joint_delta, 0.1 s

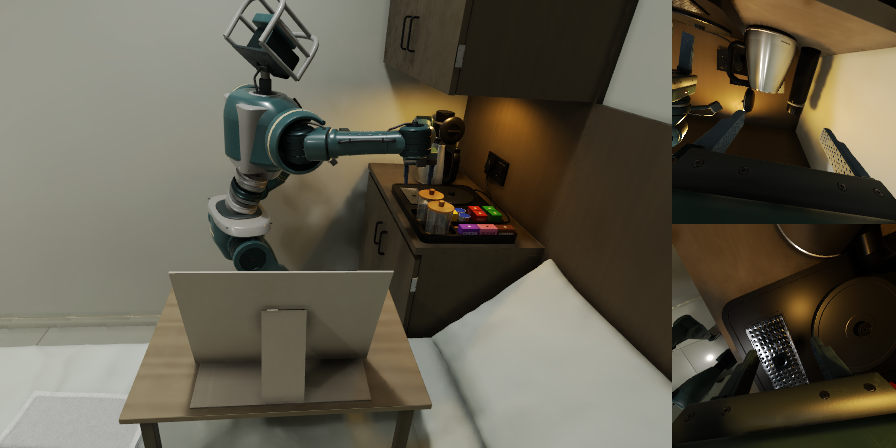R joints 100 40 -101 91 -86 77 -9, 536 -182 983, 15 8 -99, 86 -51 9, 72. L joints 2 2 -28 137 -18 -51 14, 466 67 1067, 97 -25 -1, 25 97 0, 104. Torso joints 393. Base. Camera -419 -1254 1494, 45 77 -45, 88 -47 7

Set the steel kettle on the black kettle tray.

R503537505557412413662490
